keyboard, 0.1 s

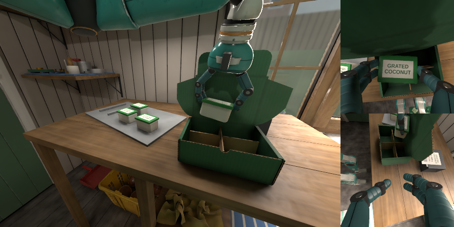R 352 43 166, -42 82 39, 43 -19 88, 25, tips 0 -22 145, 12 21 147, -12 21 147. L 139 87 319, 6 95 32, 84 13 -52, 79, tips 0 50 146, 12 -46 146, -12 -46 146. Base. Head 22 22. Camera 244, 0 37 93, 100 0 0

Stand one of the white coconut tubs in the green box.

L> d20 f4 s6 i1 q3 l2 x15
